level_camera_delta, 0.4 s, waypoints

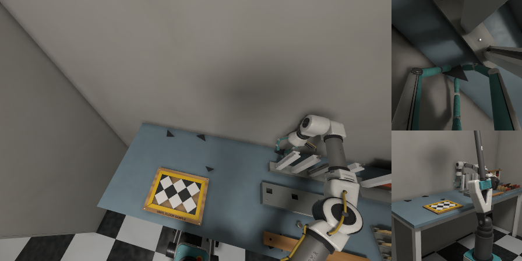R 530 809 375, 0 100 0, -100 0 -9, 33, tips 0 -23 199, 19 11 199, -20 12 199. Base. Camera 861, -1 83 55, 100 1 0

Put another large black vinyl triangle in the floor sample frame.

R341493528500497501485t500502500i497499499m504497499 B500500500
